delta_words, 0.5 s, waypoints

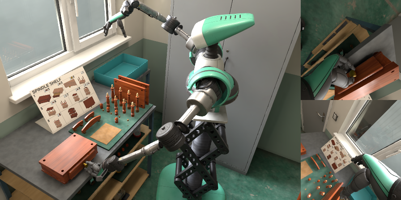R -188 541 1450, 0 100 0, -99 0 14, 96, tips 15 -12 123, 21 106 124, 4 106 125, -13 107 122, -28 104 102. L -299 1063 909, -86 7 50, -6 -100 4, 6, tips 7 -32 124, 24 -61 126, 6 -45 79, -10 -40 70, -21 -39 62. Base. Camera 1112, 2 57 82, 100 -3 0

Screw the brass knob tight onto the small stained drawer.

R right 0 tipaway 0 L right 1 away 1 tipaway 0 close 2t491499500i507502500m500500500r500500500l500500499 B500500500
